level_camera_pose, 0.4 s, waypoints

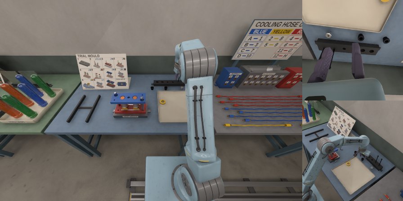R 186 422 616, 0 100 5, -94 2 -34, 40. Base. Head 0 47. Camera 617, 0 73 68, 100 0 0
R546606404500600505406502466040 B500500500 E500500

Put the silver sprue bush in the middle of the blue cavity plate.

R564629425500600501413500450040 E499500
